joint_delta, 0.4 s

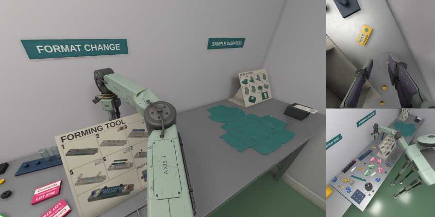R joints -7 109 -92 53 -74 99 -36, 765 365 138, 0 0 -100, 99 10 0, 36. Torso joints 604. Base. Camera 246 15 540, 86 14 -49, 16 -99 0

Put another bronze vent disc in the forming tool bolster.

R500501500501500500501500 B469562546
